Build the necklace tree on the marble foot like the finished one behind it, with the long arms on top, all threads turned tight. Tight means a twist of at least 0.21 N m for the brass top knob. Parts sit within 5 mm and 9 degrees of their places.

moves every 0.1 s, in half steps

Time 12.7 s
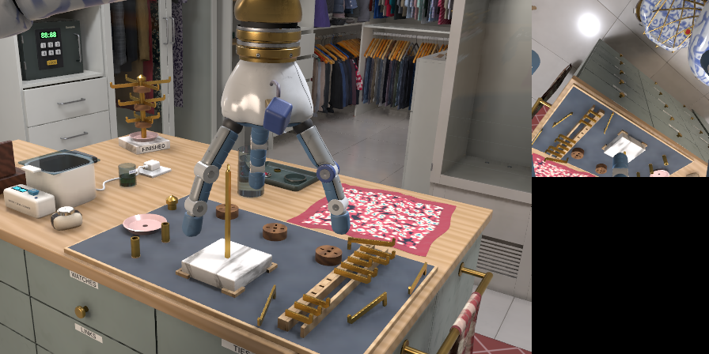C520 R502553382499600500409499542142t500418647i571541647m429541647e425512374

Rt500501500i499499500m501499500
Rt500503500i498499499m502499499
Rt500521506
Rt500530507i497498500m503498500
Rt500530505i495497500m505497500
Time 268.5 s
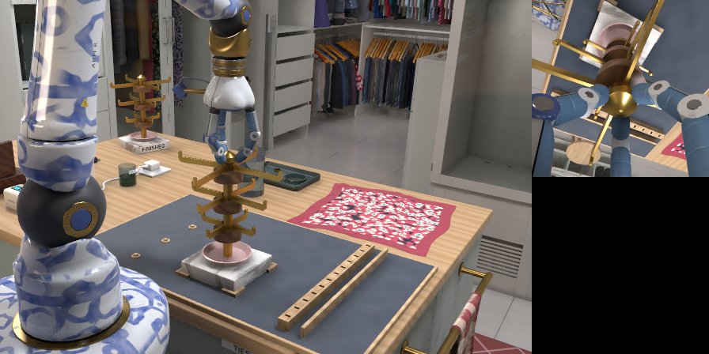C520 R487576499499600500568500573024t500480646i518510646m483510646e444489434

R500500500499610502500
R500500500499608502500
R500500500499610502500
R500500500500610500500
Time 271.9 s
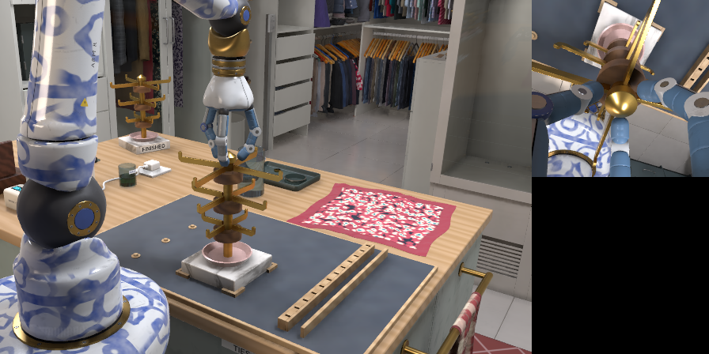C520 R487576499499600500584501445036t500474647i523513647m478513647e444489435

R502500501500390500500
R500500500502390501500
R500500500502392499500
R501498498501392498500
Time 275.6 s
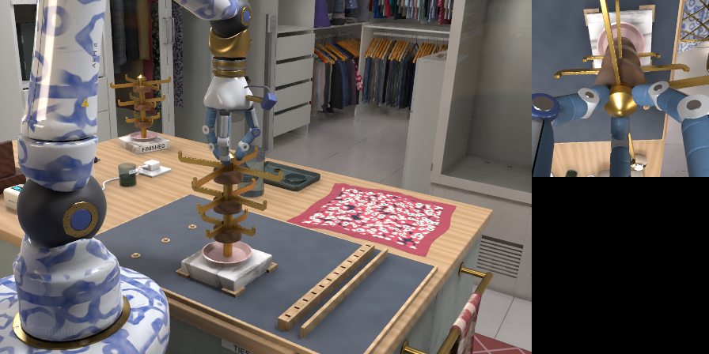C520 R487576499499600500404499471022t500481646i517510646m484509646e444489434

R500498500499606502500
R500498500499606502500
R498498499499606502500
R498498499499608502500
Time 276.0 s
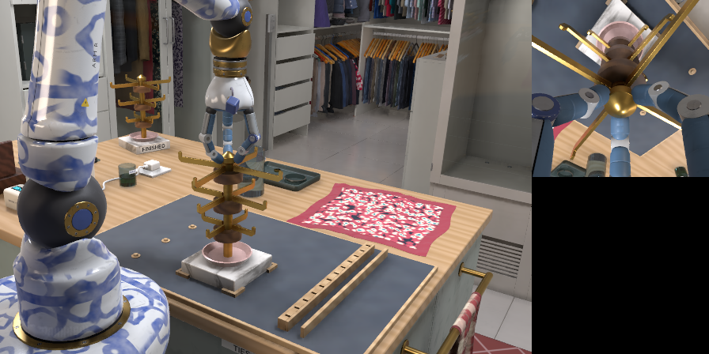C520 R487576499499600501413498549022t500481646i517510646m484509646e444489434

R498498499498606501500
R498498499498606501500
R498498499499606502500
R498498499500606500500
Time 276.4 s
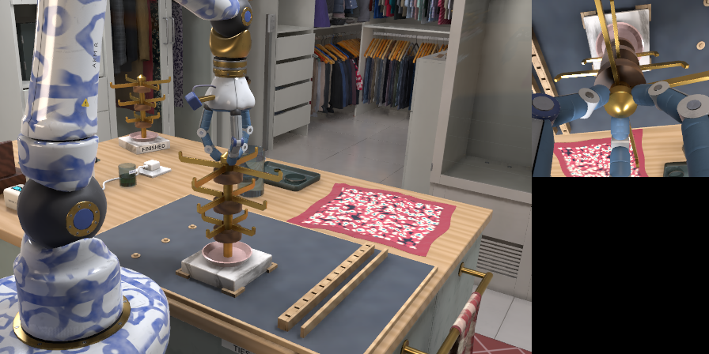C520 R487576499499600500476499597022t500481646i517510646m484509646e444489435

R498498499499606502500
R498498499499606502500
R498498499499594502500
R498498499500568500500
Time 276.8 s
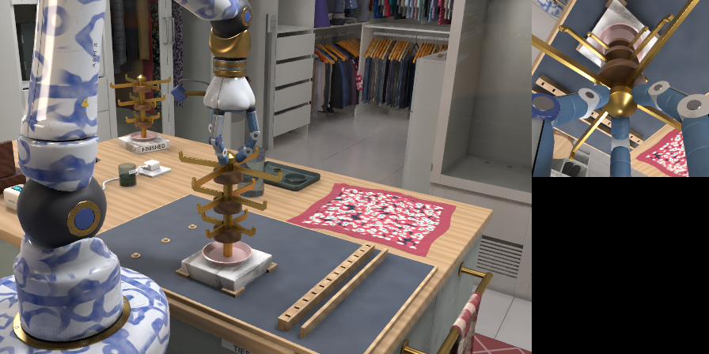C520 R487577499499600500546500589022t500481646i517510646m484509646e444489435

R498498499500552500500
R498498501499546502500
R499498502499546502500
R499498502502546501500
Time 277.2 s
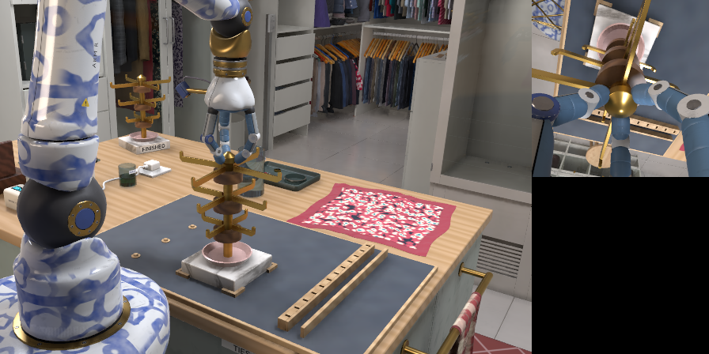C520 R487577499499600500575501567022t500481646i517509646m484509646e444489435

R498498501502544501500
R498498501500546500500
R499498502500546500500
R499498502500546500500
